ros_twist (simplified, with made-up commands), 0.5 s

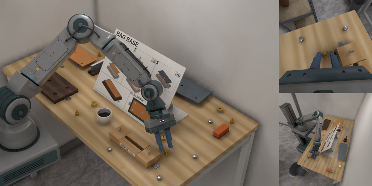R 502 -361 39, -7 -50 -86, -99 13 0, 28. Base. Camera -254 -1243 1202, 46 64 -62, 81 -58 0

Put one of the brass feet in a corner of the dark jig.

twist: {linear: {x: 0.001, y: 0.002, z: -0.038}, angular: {x: 0.00, y: 0.00, z: -0.02}}
gripper: {position: 0.028}
cmd_vel: {linear: {x: 0.000, y: 0.000}, angular: {z: 0.000}}
